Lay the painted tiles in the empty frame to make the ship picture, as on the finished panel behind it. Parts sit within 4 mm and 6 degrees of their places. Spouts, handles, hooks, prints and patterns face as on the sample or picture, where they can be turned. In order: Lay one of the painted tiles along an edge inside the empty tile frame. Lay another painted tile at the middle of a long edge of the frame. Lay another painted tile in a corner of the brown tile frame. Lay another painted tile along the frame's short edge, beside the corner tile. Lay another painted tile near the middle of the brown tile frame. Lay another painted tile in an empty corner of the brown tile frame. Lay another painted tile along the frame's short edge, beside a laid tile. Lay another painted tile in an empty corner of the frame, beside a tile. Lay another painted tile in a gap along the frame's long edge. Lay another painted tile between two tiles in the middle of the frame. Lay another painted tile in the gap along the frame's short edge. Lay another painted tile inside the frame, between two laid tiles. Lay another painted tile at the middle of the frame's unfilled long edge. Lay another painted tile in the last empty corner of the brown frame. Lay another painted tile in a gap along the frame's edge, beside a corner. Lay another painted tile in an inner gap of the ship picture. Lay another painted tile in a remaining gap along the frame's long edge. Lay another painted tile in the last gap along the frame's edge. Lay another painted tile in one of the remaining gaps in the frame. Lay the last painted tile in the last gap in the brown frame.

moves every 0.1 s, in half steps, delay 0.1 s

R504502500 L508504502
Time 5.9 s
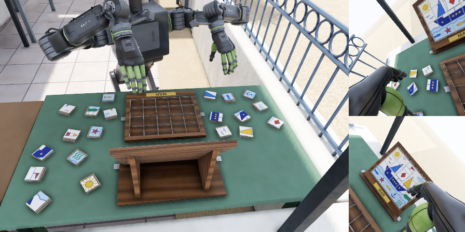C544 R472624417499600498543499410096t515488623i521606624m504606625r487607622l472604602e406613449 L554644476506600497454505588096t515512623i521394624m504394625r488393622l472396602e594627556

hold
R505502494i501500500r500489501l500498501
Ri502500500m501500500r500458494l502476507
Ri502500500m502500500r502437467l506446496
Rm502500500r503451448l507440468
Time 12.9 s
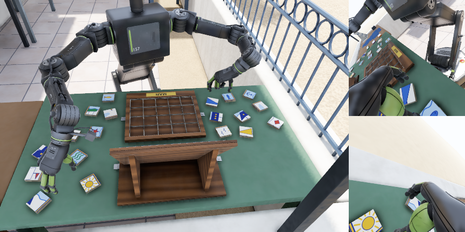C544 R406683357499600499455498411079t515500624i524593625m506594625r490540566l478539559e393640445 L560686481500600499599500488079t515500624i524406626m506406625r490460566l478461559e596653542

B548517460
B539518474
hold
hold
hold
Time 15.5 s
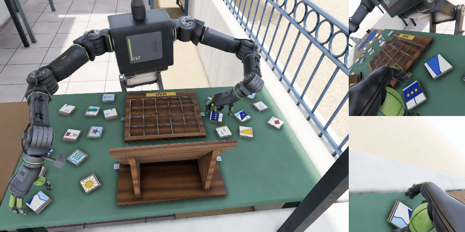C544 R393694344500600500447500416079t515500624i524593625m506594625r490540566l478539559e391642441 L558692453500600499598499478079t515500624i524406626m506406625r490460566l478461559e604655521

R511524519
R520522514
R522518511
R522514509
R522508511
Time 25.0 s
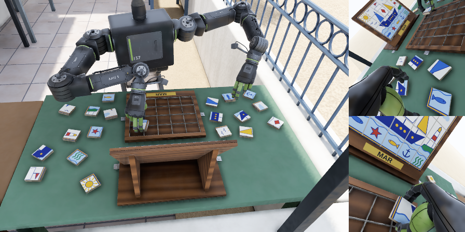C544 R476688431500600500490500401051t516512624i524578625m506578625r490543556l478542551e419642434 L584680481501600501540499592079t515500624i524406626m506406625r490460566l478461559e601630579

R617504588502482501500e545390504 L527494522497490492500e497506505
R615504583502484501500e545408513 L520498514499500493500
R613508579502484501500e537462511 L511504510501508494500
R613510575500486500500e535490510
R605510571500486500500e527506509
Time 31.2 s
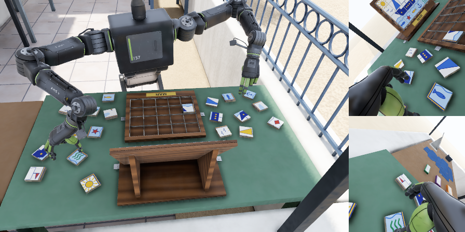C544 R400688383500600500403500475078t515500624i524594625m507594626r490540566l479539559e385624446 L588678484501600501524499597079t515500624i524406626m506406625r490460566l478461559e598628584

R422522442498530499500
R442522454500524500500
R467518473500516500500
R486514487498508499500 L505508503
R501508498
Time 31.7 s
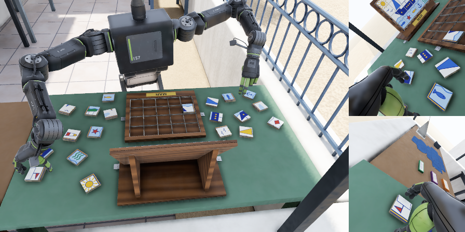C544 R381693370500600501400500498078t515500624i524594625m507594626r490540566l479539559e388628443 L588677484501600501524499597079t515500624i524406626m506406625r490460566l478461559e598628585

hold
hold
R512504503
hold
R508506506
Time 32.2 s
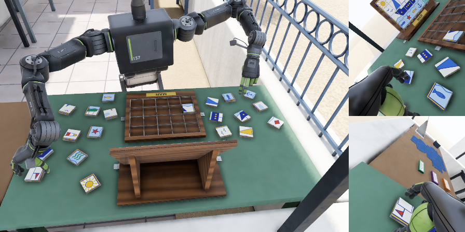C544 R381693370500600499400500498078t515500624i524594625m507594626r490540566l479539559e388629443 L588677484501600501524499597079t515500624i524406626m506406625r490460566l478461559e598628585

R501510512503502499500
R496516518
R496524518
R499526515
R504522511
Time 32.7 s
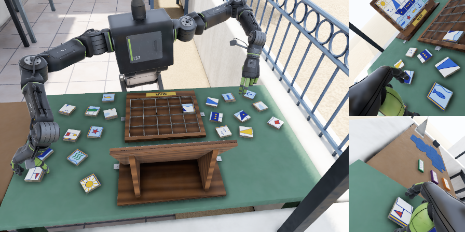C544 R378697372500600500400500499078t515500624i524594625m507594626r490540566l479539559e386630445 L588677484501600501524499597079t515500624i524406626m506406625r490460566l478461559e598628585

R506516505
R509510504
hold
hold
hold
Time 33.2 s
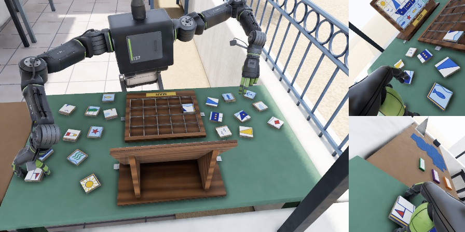C544 R378699372499600500400499499078t515500624i524594625m507594626r490540566l479539559e385631445 L588677484501600501524499597079t515500624i524406626m506406625r490460566l478461559e598628585

Rt500512500i500488500m500488500
hold
Rt500511500i500489500m500488500
Rt500503500
R508502506t500503500i500496500m500496500
Ri500498500m500498499
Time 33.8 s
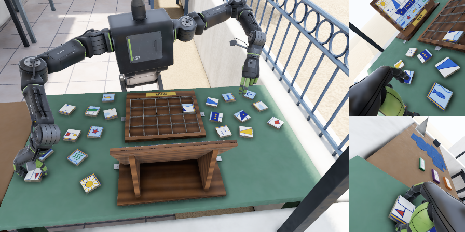C544 R378699372499600500400499499054t515511625i524580626m507580626r490540566l479539559e385631445 L588677484501600501524499597079t515500624i524406626m506406625r490460566l478461559e598628585

Rt501512499i499495500m499495499r500500498l500500498
Rt501520497i499492499m499492498r500500497
Rt501520497i499491499m500491498l500500497
Rt501521496i499488498m500488497r500500497
Rt501520497r500500497l501501498
Rr500500497l501501498
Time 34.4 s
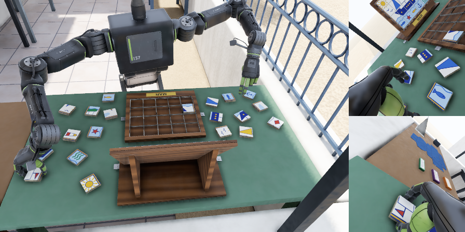C544 R378699372499600500400499499051t515513624i523579625m506579625r491540562l479539556e385631445 L588677484501600501524499597079t515500624i524406626m506406625r490460566l478461559e598628585

Rt501519497i500490499m500490498r500500497l500501498
Rt501518497i500491499l500500498
Rt501517498m500491498r499501497l500500498
R509502509i499492499l500501498
R507500512t501516498m499492498e488512507
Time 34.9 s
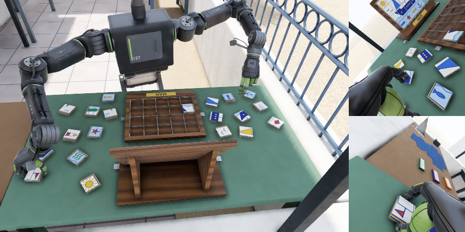C544 R378699372499600500400499499051t515513624i524579625m507579625r490540557l479541552e385631445 L588677484501600501524499597079t515500624i524406626m506406625r490460566l478461559e598628585

R507500512r500501499l500501499e488512507
Rr500502499e489522504
hold
hold
R508502506
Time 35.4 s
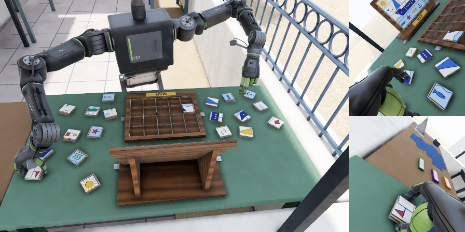C544 R378699373499600500400499499051t515513624i524579625m506579625r490542556l478542551e385630445 L588677484501600501524499597079t515500624i524406626m506406625r490460566l478461559e598628585

R508496506 L504508500
R511484505 L509510500499522493500
R514472507501494498500 L515512496499528493500
R522464513501482498500 L525518494499536493500
R532464520501468498500 L531524491498542495500
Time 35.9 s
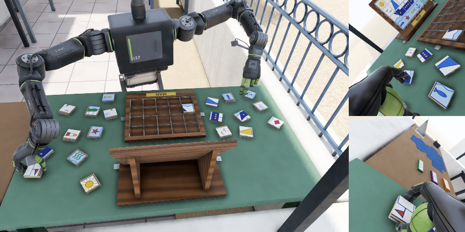C544 R379693374500600500400500493051t515513624i524579625m506579625r490542556l478542551e382627447 L590679483501600501530499595079t515500624i524406626m506406625r490460566l478461559e599629583

R545472526503454499500 L537528487498548495500
R556482532503442499500 L543528485498550495500
R561492534501434498500e433512554 L544528483497550496500
R563496535501432498500 L544528483497548496500
R563500535503434499500 L544530483497546496500
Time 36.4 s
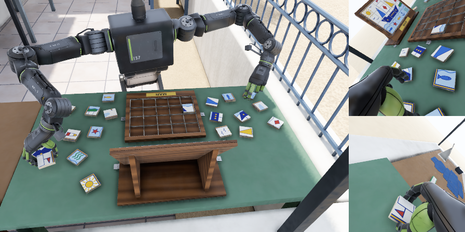C544 R391688382500600499418499443051t515513624i524579625m506579625r490542556l478542551e372625456 L600684479500600501557500582079t515500624i524406626m506406625r490460566l478461559e605635571

R566502534503434499500 L548528483497544496500
R564502533503434499500 L553526483497540496500
R564502533501432498500 L554524484498536499500
R564502533501432498500 L559524484498534499500
R565502532503432499500e451528559 L562524486498530499500
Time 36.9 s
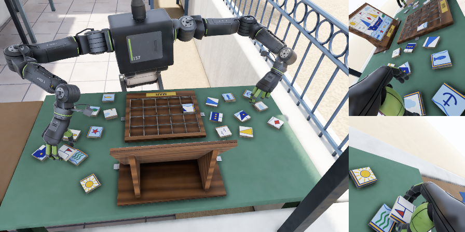C544 R406688390500600499468499405051t515513624i524579625m506579625r490542556l478542551e364628463 L610689476500600500580500561079t515500624i524406626m506406625r490460566l478461559e608644556

R565502532503434499500e454526558 L561524490499524497500
R567502532503434499500e458528553 L559522493499516497500
R567502532503434499500 L553518497499508497500
R569502532504436497500 L545514500
R567502532504438495500
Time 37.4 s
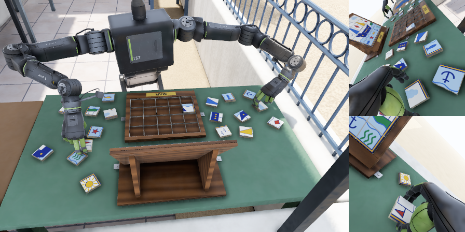C544 R424688399499600500535500406051t515513624i524579625m506579625r490542556l478542551e362629466 L615693474500600500589499546079t515500624i524406626m506406625r490460566l478461559e609648546

R567502532505440494500
R567502532507440495500
R567502532507442495500
R568500533507442495500
R567502532508442497500e492510507
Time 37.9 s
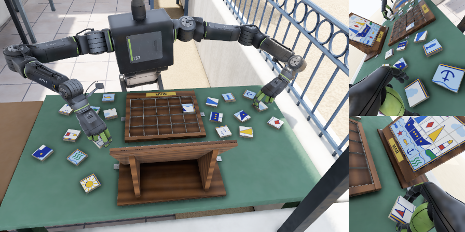C544 R437688406500600500580500440051t515513624i524579625m506579625r490542556l478542551e365628462 L615693474501600500588499547079t515500624i524406626m506406625r490460566l478461559e609648546

R566502530508442497500
R566500530505440498500
R565502532504436500500
R564502529502434501500e509526486
R560502527500434500500e511526486
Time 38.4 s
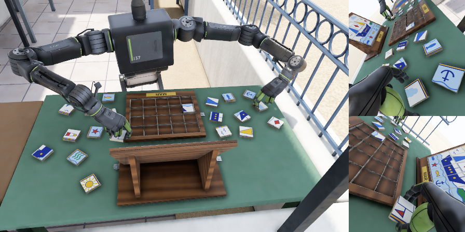C544 R453688413500600500600500499051t515513624i524579625m506579625r490542556l478542551e377626451 L616693474501600500588499547079t515500624i524406626m506406625r490460566l478461559e609648546

R560500527500434500500e514528485
R562502528500432500500e520528483 L535508501
R562502528500432500500e525528481
R561502525502432501500e529528481
R562500524502432501500e533526483
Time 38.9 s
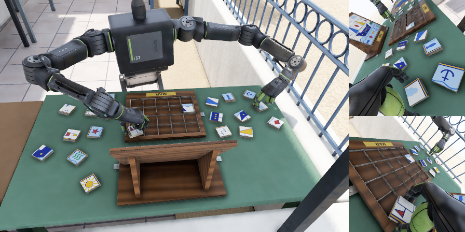C544 R468688420500600500582500557051t515513624i524579625m506579625r490542556l478542551e397628440 L616693474501600500588499547079t515500624i524406626m506406625r490460566l478461559e609648546

R564502524500432500500e537522484
R563504522500434500500e537522487
R561504521499434502500e541522489
R562508519497434501500e541516493
R561512516498434499500e539512497
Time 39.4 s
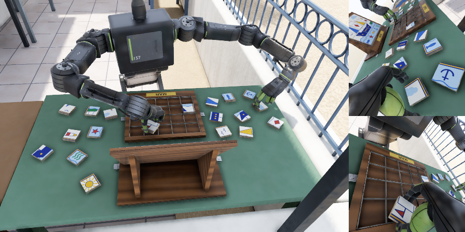C544 R486689427500600500526500597051t515513624i524579625m506579625r490542556l478542551e425631434 L616693474501600500588499547079t515500624i524406626m506406625r490460566l478461559e609648546

R557514515500438500500
R550514511499448502500t500516498m501492499
R539516506499460502500
R526512502500476500500
R514508498500488500500
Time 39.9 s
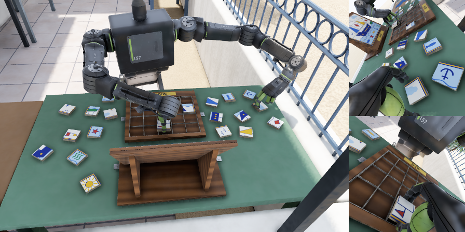C544 R496691430500600501490499599051t514513624i524579625m507579626r490542556l478542551e446635437 L617693474501600500588499547079t515500624i524406626m506406625r490460566l478461559e609648546

R508506497t501515498
R504504495498498499500i499493499m499492498
Rt501514498 L527506500
Rm499493499
Rt501516498 L518510500499498502500
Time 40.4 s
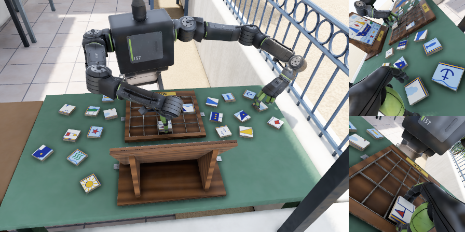C544 R496692430501600500487500599051t514512624i524579625m507579625r490542556l478542551e447635437 L616693474501600500588499547079t515500624i524406626m506406625r490460566l478461559e609648546

L495520496499502502500
Rt502517498i499492499m500492498 L487530494500502500500
L497532496
L513528500
L519524498
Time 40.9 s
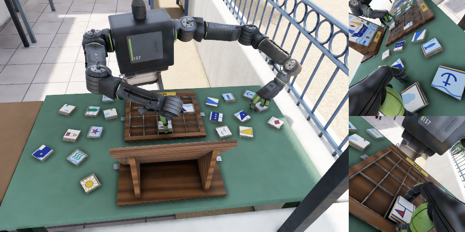C544 R496692430501600500487500599051t514513624i523579625m507579625r490542556l478542551e447635437 L611698473501600500589499546079t515500624i524406626m506406625r490460566l478461559e609649548

L521520497
L521516497
L521514499
L522512500
hold
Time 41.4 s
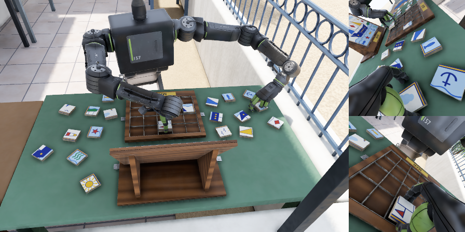C544 R496692430501600500487500599051t514513624i523579625m507579625r490542556l478542551e447635437 L611699473500600499589501546078t515500624i524406626m506408625r490460566l478461559e608649548

Lm501497501
hold
Lm501496501
hold
L522512500
Lm500495501
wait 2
R504510495501502503500 Lm500495501
R504516497501504503500
R504516497
R504512495 L521512499m500495501
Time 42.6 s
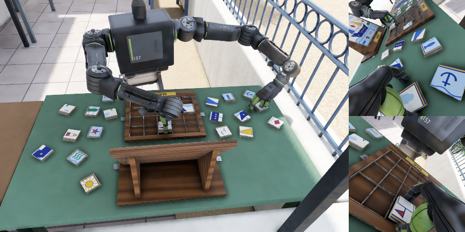C544 R496693430500600500489500599051t514513624i523579625m507579625r490542556l478542551e447636437 L611699473500600499589501546079t515500624i524406626m506407625r490460566l478461559e608649548

R504508495
hold
Lm501495500
L523512498
hold
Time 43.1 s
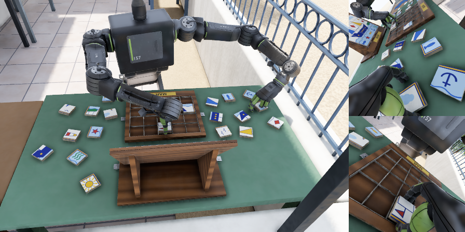C544 R496694430500600500489500599051t514513624i523579625m507579625r490542556l478542551e447637437 L611699473500600499589501546080t515500624i524406626m507405626r490460566l478461559e608649548

L522510500
Lm500497500
R505504494 L522512500m500498500
R506506492 Lm500499500
Lm499500500
R505504494
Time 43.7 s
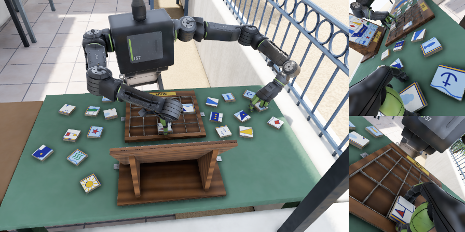C544 R496695430500600500489500599051t514513624i523579625m507579625r490542556l478542551e447637437 L611699473500600499589501546081t515500624i524406626m507403625r490460566l478461559e608649548

Lm499501500
hold
Lm500502501
R504502500500498500500 L523512498
Lm500502501
R505502498500498500500 Lm500502501
hold
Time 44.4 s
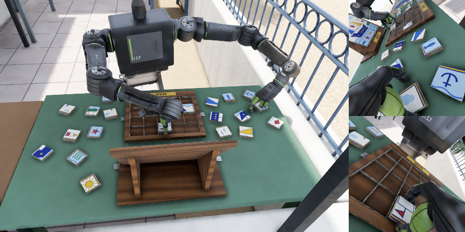C544 R496695430500600500488500599051t514513624i523579625m507579625r490542556l478542551e447637437 L610699473500600499589501546080t515500624i524406626m507405625r490460566l478461559e608649548

hold
R504502495t501516498 Lt500497500m499502500
R504502497t500508500i500496500m500496500 Lt500487500i500511500m500512500
Rt500499500i500501500m500501500 L524512501t500487500
Rt500498500i500503500m500502500 Lt500501500i500510500m500512500
Rt500496500i500504500m500504500 Lt500499500i500499500m500501500
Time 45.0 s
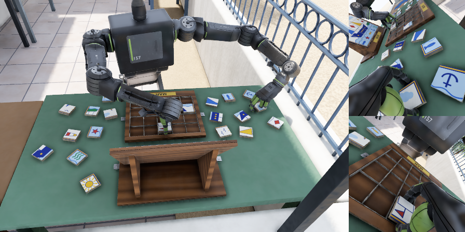C544 R496695430500600500487500599055t514511624i524580625m507580626r490542556l478542551e447637437 L610699473500600499589501545061t515491624i524417626m507415625r490460566l478461559e608649548

Rt500494500i500507500m500508500r500499502l500499502 Lt500490500i499503500m500503500r500500499l501500499
Rt501496500m500506500r500497503l500499503 Lt501480498i499507499m500506499r500500497l501500497
Rr500498506l501498505 Lt501477497i499510499m500509499
Rr500499504l500499503 Lt501481497i500510499m499509499r500500497l501500497
Rr500500503l500500503 Lt501481497i499512499m499511498r500500497
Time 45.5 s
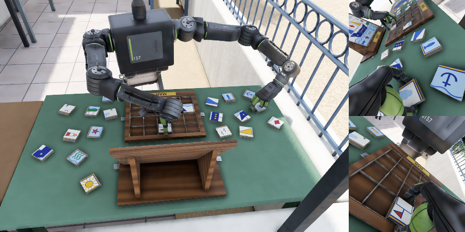C544 R496694430500600500487500599066t515506624i524587625m507587626r490540562l478540556e447637437 L611699473500600499589500545051t515484624i523418625m507418625r490460563l479461556e608649548

Rr500500502l500500502 Li499513499l500499498
Rr500500502 Lt501480497r500500497l500500498
R504504495t500501500r500500502 Ll500500498
Rt500499500i500501500m500501500r500500502l501500501 Lr500499497l500499498
R504498495t500494500i500507500m500507500 L522502500
R503490495e424484483 L519488498502500501500
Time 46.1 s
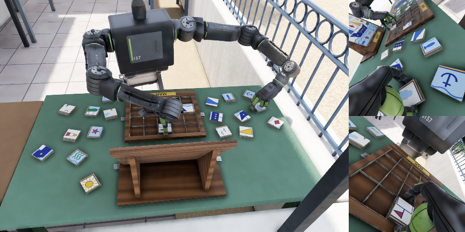C544 R496695430500600500487500599067t515506624i524588625m507588626r490540565l479540558e447637437 L610699473500600500589500545051t515485624i523419625m506419625r490459558l479460553e608649548

R494482495l500499501 L500472491500498500500i500511499r499499499l500499499
R477478493500502500500i500501500r500500501 L472462484500496500500
R453478492500504500500 L437464478500490500500
R434484490500506500500 L406474470500484500500m500509499r500499499
R422490486500508500500e347484490 L388488465498480499500
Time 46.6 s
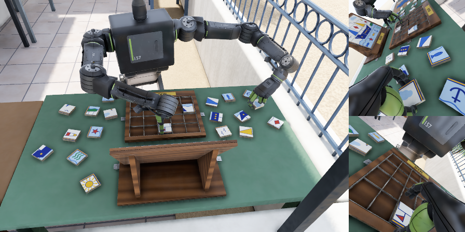C544 R486689429500600500490500600079t515500624i524594626m507594626r490540566l479539560e436633434 L597690469501600501584499554051t515485624i524419625m506419625r490458557l478458552e609645553

R418496487502508501500 L384496464498478499500
R417498488502506501500 L383502465497478501500e502504459
R418500487499506502500 L383504465497478501500t501481497r500499499e503508439
R418502487499506502500 L383506465498478499500
R418504487502508501500 L383508465498478499500
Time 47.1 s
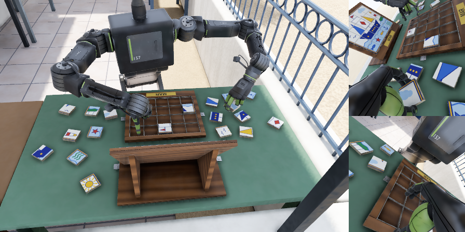C544 R465688426500600500496500600079t515500624i524594626m507594626r490540566l479539560e413630435 L568689460501600502568498573051t515485624i524419625m506419625r490457556l478458551e609645552

R416502486502508501500 L382506465499476502500t502482497i499510499m500508498
R417500488499506502500e373510541 L381506466501472503500
R418500489499506502500e379504548 L382504465500472500500
R419502487500508500500 L391506464500470500500
R418502487502508501500 L393506464501468503500e427530284
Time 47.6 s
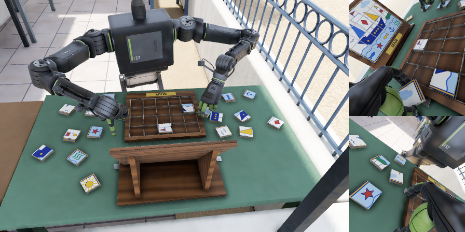C544 R441688423500600500503500600079t515500624i524594626m507594626r490540566l479539560e392630441 L535688450501600501546499589051t515485624i524419625m507419625r490457556l478458551e606653529

R418500487499506502500 L393506464501468503500
R419504487499506502500 L394506462500468500500t501481497
R419506487500508500500 L394504462500468500500
R421512488500508500500e429516550 L391504463500468500500
R423518489499506502500 L389504464500468500500
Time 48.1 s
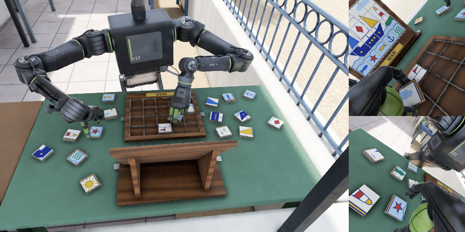C544 R414689420500600500511500599079t515500624i524594626m507594626r490540566l479539560e377631450 L499688439500600501518499598051t515485624i524419625m507419625r490457556l478458551e586659493

R432520489499506502500 L391506463500468500500
R446520492501508503500 L393510464500468500500
R465518494 L402512468500472500500e292476403
R481514498500506504500 L416510477499480502500e318456427
R496508500 L440508486499488502500e346450447
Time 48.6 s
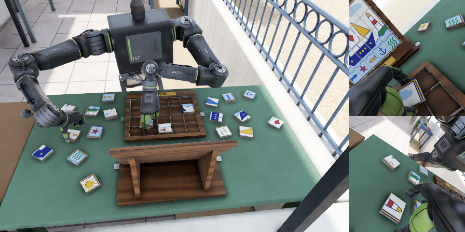C544 R400693417501600500514499599079t515500624i524594626m507594626r490540566l479539560e371633455 L472690431501600501493499600051t515485624i524419625m507419625r490457556l478458551e555656472

L464504500499496502500e374460463
L480502508e389474472
L489502513e400484478
hold
hold
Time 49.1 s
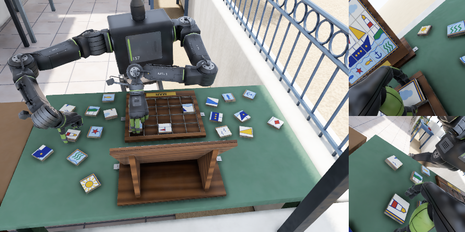C544 R399694417500600500514500599079t515500624i524594626m507594626r490540566l479539560e371633455 L465690428500600501486499599051t515485624i524419625m507419625r490457556l478458551e550652470

R505504503
R503508508 L496504513499506502500
R501514516 L497508510e408478479
R501520516 L496512509e412474479
R501522512 L497512512499506502500e408478479
R504520506501506503500 L497512514e405488480
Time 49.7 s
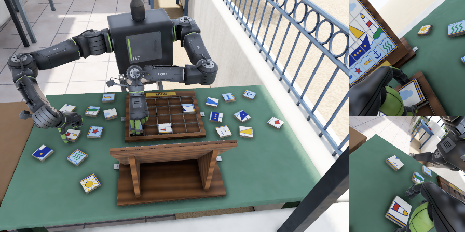C544 R398697420500600500514500599079t515500624i524594626m507594626r490540566l479539560e368635457 L466692427500600501486499599051t515485624i524419625m507419625r490457556l478458551e550650469

R507514504 L495508515e407492481
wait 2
Rm499500500
hold
Rt500507500i500495500m499494500 Lt502485498i499508499m500507499
Rt500513500i500489500m500488500 Lt501495500i500503500m500502500
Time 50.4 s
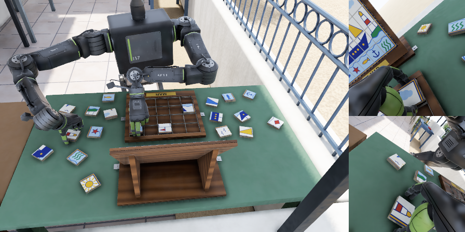C544 R398699420500600500514500599076t515501624i524593626m506593625r490540566l479539560e368635457 L466694427500600501485499599051t515485624i524419625m507419625r490457556l478458551e550649469

Rt500512500i500489500m500488500 L497502516t500501500i500499500m500499500
Rt500509500i500489500m500489500 Lt499503500i500497500m500497500
Ri500498500m500498500r500501499 Lt500504500i500495500m500495500
Rt500512499i500496500m500496499r500500497l500501498 Lt500508500i500493500m500494500r500502504l500501502
Rt501520497i499493499m500493498l501500497 Lt500506500i500497500m500497500r500501504l501502505
